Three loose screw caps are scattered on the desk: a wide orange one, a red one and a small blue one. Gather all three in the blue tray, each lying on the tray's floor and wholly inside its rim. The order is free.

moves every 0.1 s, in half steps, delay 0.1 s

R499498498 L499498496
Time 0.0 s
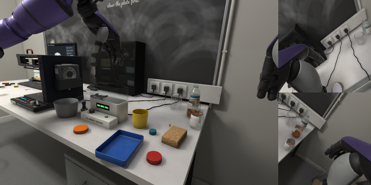C514 R598525348500600500549500587168t526482716i537682718m507683719r478684713l451681680e574529226 L456506442500600500451500413168t526519716i537318718m507317719r478316713l451319680e332490396

Li499500500m500503500
Li497500500m500534497r500518502l500504502
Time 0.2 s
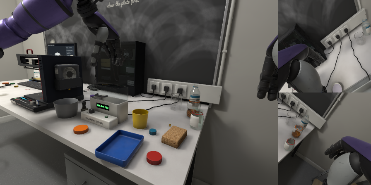C514 R598525348500600500550500587168t526482716i537682718m507683719r478684713l451681680e574529226 L456506442500600500451500413168t526519716i537318718m507317719r478316713l451319680e332490396

Li493500500m501576474r501572489l503539511
Li492500499m503592433r503602448l510593492
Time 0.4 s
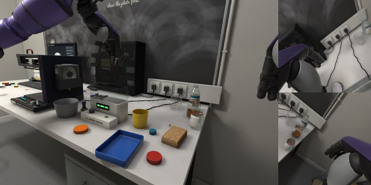C514 R598525348500600500549500587168t526482716i537682718m507683719r478684713l451681680e574529226 L456506442500600500451500413162t526519716i534318718m507342717r478330714l451324682e332490396

Li494500499m503563427r504583408l513603443
Lm503525451r504536428l508562421
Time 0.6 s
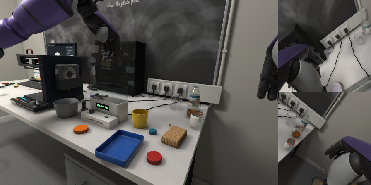C514 R598525348500600500549500587168t526482716i537682718m507683719r478684713l451681680e574529226 L456506442500600500451500413122t526519716i528322719m510419655r481425656l460418666e332490396

Ll502514441
Li499494498m500501489l500499479
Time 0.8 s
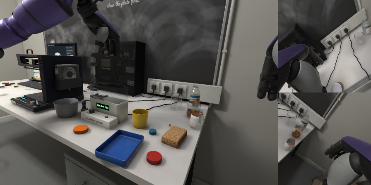C514 R598525348500600500549500587168t526482716i537682718m507683719r478684713l451681680e574529226 L456506442500600500451500413119t526519716i527324719m511424639r483431625l463435619e332490396

Lm500500492r500500496l501500496
Lt500498501i499503501r500498492l501499495
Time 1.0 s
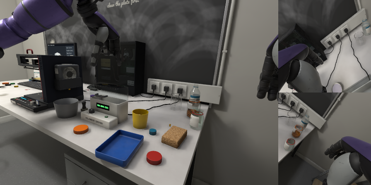C514 R598525348500600500549500587168t526482716i537682718m507683719r478684713l451681680e574529226 L456506442500600500451500413120t526519716i527321719m511424633r483431623l463433609e332490396

L495496483500504500500t500490501i500513501
L490494463500508500500t500487502
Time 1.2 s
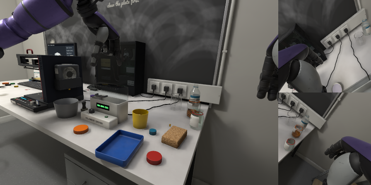C514 R598525348500600500549500587168t526482716i537682718m507683719r478684713l451681680e574529226 L456506441500600500450500414114t526516717i526328720m511424630r483430616l463432605e332490396

L482490434502514499500t500487501i500509499
L476488411500520500500i500510500
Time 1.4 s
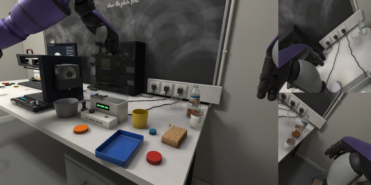C514 R598525348500600500549500587168t526482716i537682718m507683719r478684713l451681680e574529226 L455505437500600500447500415103t527508718i527334720m511424630r483430616l463432604e331490396

L473488399498526501500i500512500
L474488396496530501500t500495498i500512500
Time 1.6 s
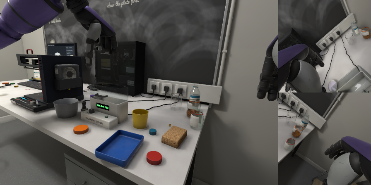C514 R598525348500600499549501587168t526482716i537682718m507683719r478684713l451681680e574529226 L452504427501600502440502420093t527502719i526341720m511424630r483430616l463432604e327492395

L473490394495530504500t500490500i500511500e481504497
L473488394493532505500t500488500i500512500
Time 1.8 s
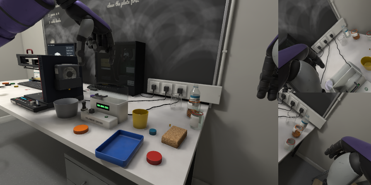C514 R598525348500600499549501587168t526482716i537682718m507683719r478684713l451681680e574529226 L449503413501600503429503429083t527497718i526350720m511424630r483430616l463432604e320494394

L473486394493532505500t500488500i500512500
L474488396493532503500t500489500i500512500
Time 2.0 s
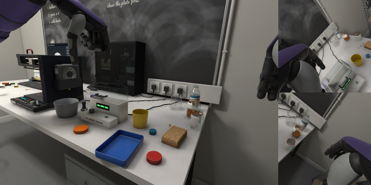C514 R598525348500600499549501587168t526482716i537682718m507683719r478684713l451681680e574529226 L447502404501600503423503436075t527491718i527357720m511424630r483430616l463432604e319494393

L476512406493534503500t500489500i500505500
L480542422493534503500t500489500i500505500
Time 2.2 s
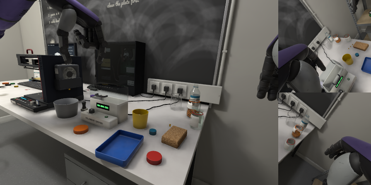C514 R598525348500600500549501587168t526482716i537682718m507683719r478684713l451681680e574529226 L443502391501600503414503448062t527482718i527364720m511424630r483430616l463432604e314496392

L488576447493534503500t500489500
L492596469494534502500t500499500i500501500
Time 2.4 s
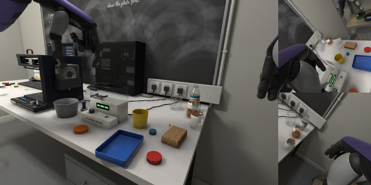C514 R598525348500600500549500587168t526482716i537682718m507683719r478684713l451681680e574529226 L442507385501600502410502457056t527477718i527366720m511424630r483430616l463432604e312498391

L495606483494532502500t500497499i500507499m500500498r500500499l500500499
L496608489496530500500t500499500i500501500m500499500r499500500l500500501
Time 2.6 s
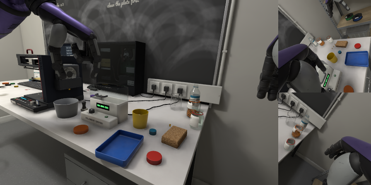C514 R598525348500600500549500587168t526482716i537682718m507683719r478684713l451681680e574529226 L441519383499600502405500469053t527475718i527367720m511424630r483430616l463432604e307503387

L495608493497528497500t500495500m500500501r500500501l500500501
L496608495497526497500i500501500m500500501r500500501l501500500
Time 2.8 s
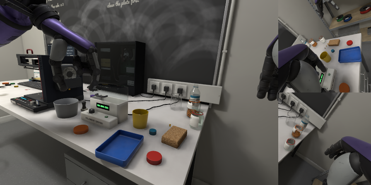C514 R598525348500600500549500587168t526482716i537682718m507683719r478684713l451681680e574529226 L441533382499600501401499484050t527472718i527368719m511424630r482430616l463432605e299510381

L497604499499524498500t500489499i501512498m500500496r500499496l501499496
L497598499499522498500t500498500i500499500m500499500r500500499l501500500
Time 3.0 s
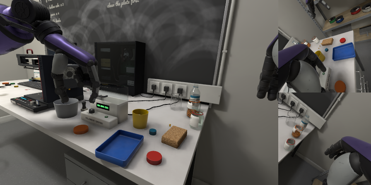C514 R598525348500600500549500587168t526482716i537682718m507683719r478684713l451681680e574529226 L441545381499600500400499494044t527468717i527373719m511424629r483430615l463431603e296513378

L499578498499516496500m500500501r500500501l500500501
L499552498500508496500i499493501
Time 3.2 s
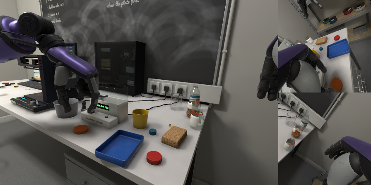C514 R598525348500600500550500587168t526482716i537682718m507683719r478684713l451681680e574529226 L441552381499600500400499500042t527466717i527372719m511423629r483430614l463432603e295515377

L498524501501502497500t499501500
R499498496 L497508499502500499500
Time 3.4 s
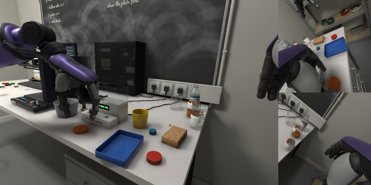C514 R598525348500600500549500587168t526482716i537682718m507683719r478684713l451681680e574529226 L441557381500600499400500503046t527468718i527368719m511424630r483430616l463432604e293517374

hold
L499498498
